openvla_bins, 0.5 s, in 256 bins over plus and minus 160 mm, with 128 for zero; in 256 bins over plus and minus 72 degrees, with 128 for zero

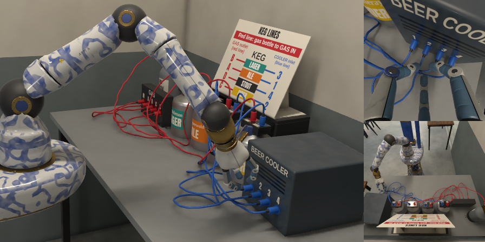R 170 167 1336, 34 71 62, 32 53 -79, 25, tips 0 -19 146, 17 9 147, -20 11 147. Base. Camera 1478, 6 -94 -33

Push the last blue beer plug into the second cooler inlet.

93 47 75 128 128 128 39 128 128 128 128 128 128 129 128 128 128 128 128
